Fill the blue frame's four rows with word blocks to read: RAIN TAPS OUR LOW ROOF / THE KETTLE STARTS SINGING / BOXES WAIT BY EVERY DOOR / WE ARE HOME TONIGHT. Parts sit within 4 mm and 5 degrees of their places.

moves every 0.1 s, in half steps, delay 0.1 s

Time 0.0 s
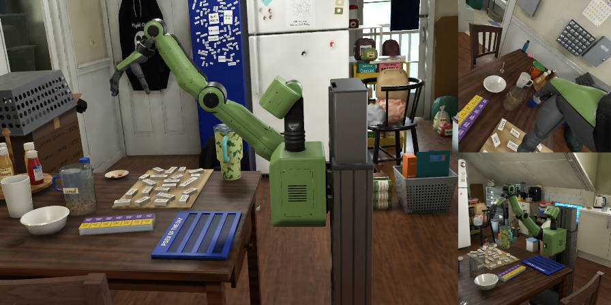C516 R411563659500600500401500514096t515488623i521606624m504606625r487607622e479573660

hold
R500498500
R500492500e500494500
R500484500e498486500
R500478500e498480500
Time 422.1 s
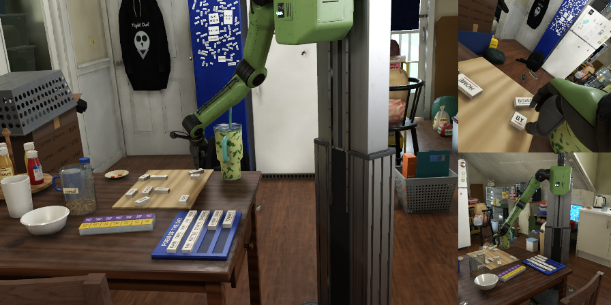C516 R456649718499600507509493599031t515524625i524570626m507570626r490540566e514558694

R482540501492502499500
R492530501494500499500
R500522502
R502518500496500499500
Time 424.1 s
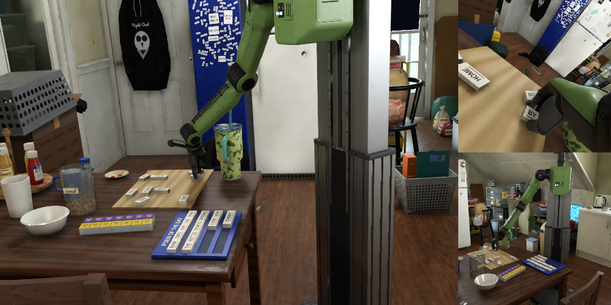C516 R453659718500600500510500600022t515529624i524565626m506565625r490541563e505561685

R500468500506500501500r500500497
R502458498508500501500
R500446498509500503500m500493497r500501497
R494430499511496504500
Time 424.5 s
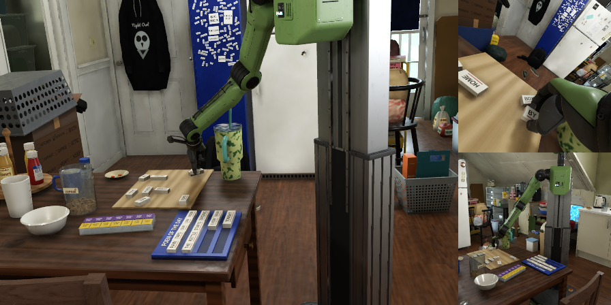C516 R453653718499600505510496599022t514529624i523565625m506565626r490541559e509560690

R487414496513494504500
R482406491513490502500r500501499
R483406485513486502500
R486406476511484502500
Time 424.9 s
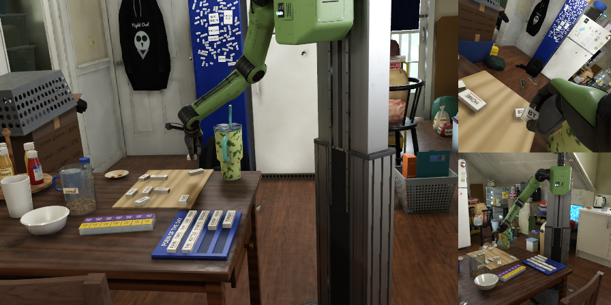C516 R451637718496599513506487599021t514529624i523565625m507565625r490542557e514554699

R489408472510482500500
R494410467510480500500
R498412464508480499500
R502426465506482499500
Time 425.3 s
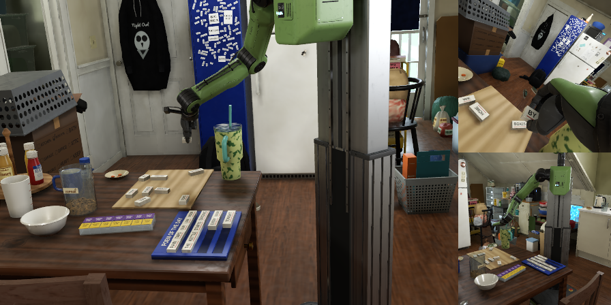C516 R449617713493598520493480598021t514529624i523565625m507565625r490542557e516547708

R503446473506486499500
R503472485
R501490494
hold
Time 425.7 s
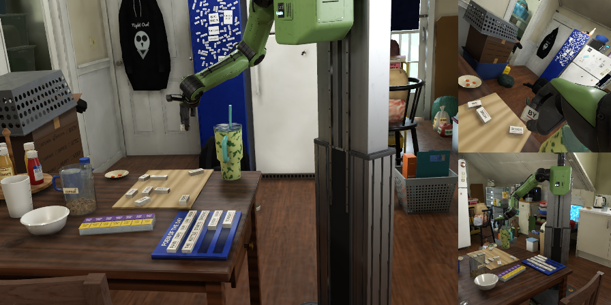C516 R449606707491597523484476596021t514529624i523565625m507565625r490542557e515542712

hold
hold
B499500501
R500500500500498500500 B494500508
B483500521
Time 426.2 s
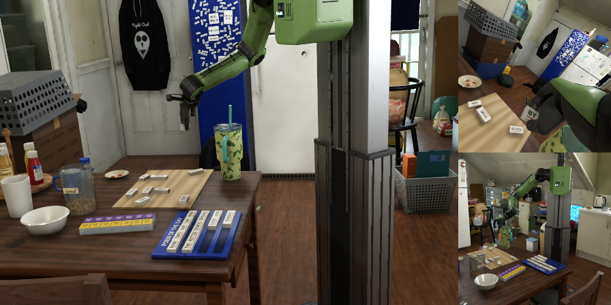C516 R449606707491597523484476596021t514529624i523565625m507565625r490542557e515542712

B470499537
R504498499 B459498551
B450497562
B443497568
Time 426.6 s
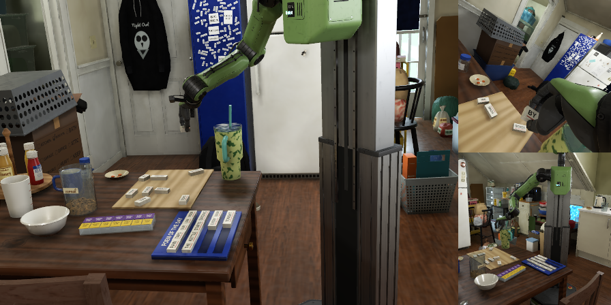C516 R450606701489597522474476594021t514529624i523565625m507565625r490542557e516542713

R500500500500500500500 B438496574
B437496577
B438496576
B443496570
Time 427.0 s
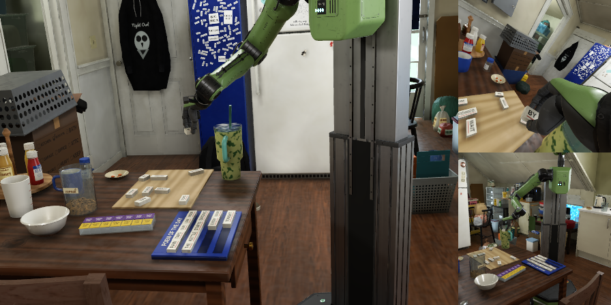C516 R456605689485597519455476586021t514529624i523565625m507565625r490542557e517542714

B449497563
B459498550
B469499536
R498502499 B482499522
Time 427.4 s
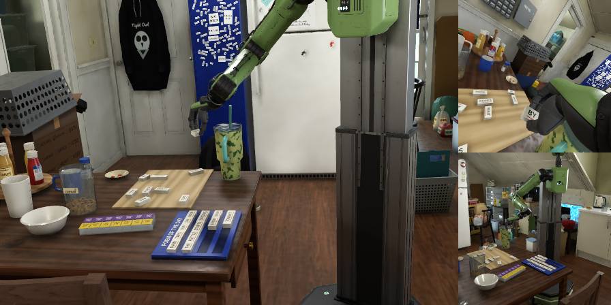C516 R463605681482597516441476577021t514529624i523565625m507565625r490542557e519542716

B493499510
B500499510
R497500497 B501499521
R499500497 B501499537
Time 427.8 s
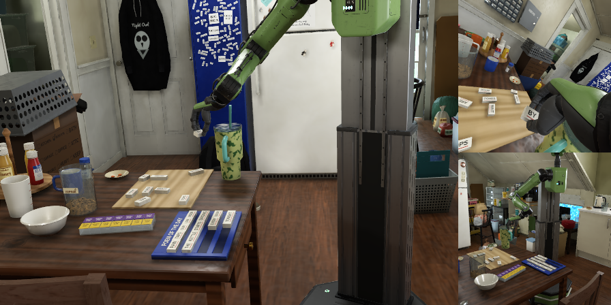C516 R464606679481597515437476574021t514529624i523565625m507565625r490542557e519542716

B500499549
B500499559
R501498498 B499499567
B499499573
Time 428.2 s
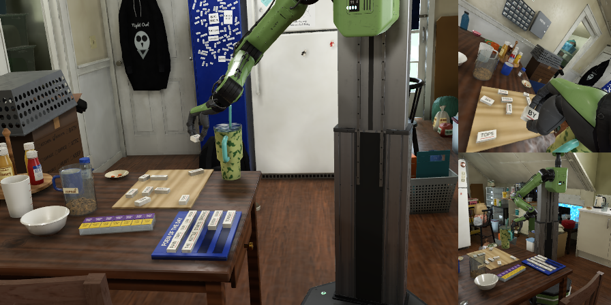C516 R463606660479597513428476565021t514529624i523565625m507565625r490542557e512542704

R499500497 B499499578
B500499581
R501500498 B500499581
B500499579
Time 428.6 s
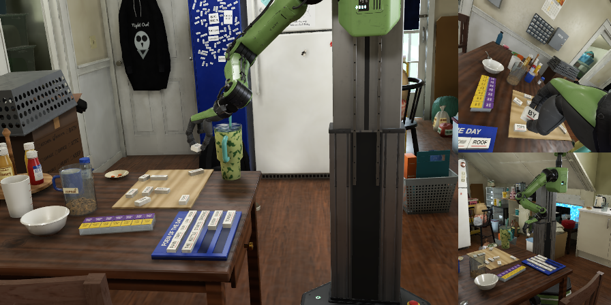C516 R466606628477597508416476548021t514529624i523565625m507565625r490542557e505542682

B500499575
B501499568
B501499560
B500499550
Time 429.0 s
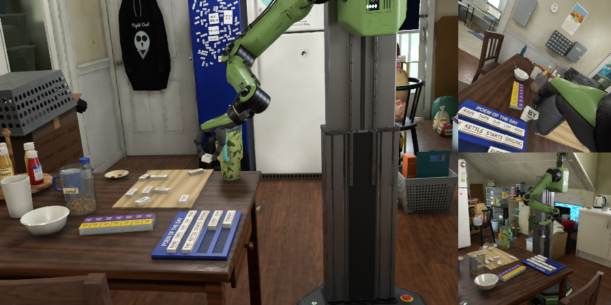C516 R478606596476597502407476527021t514529624i523565625m507565625r490542557e503542655

R501500502 B500499539
B500499525
B501499511
R498500504
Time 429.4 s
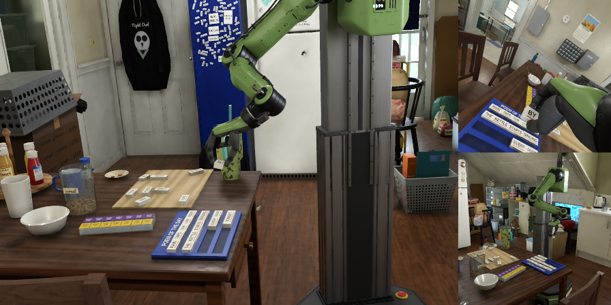C516 R485606584476597500405476518021t514529624i523565625m507565625r490542557e503542648

hold
hold
hold
B500500500
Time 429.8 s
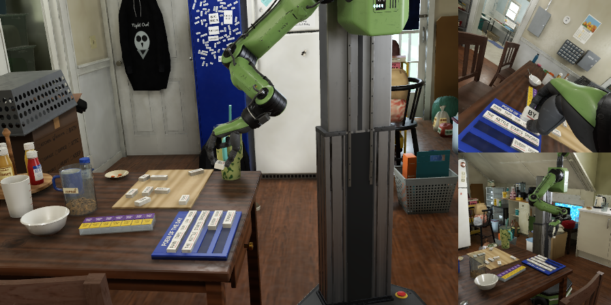C516 R485606584476597500405476518021t514529624i523565625m507565625r490542557e503541647

R500506500e500508500
R500522500e500522500
R500540500e503538501
R502552499e503548501
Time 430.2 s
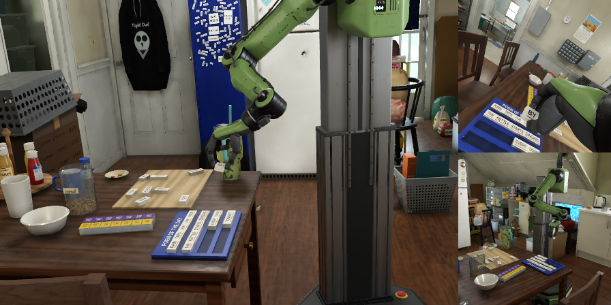C516 R484609584476597500405476518021t514529624i523565625m507565625r490542557e503543647

R502556499t500514496r500501499e503552501
R502552499e503550501
R503540501e497544499
R503522501e497528499
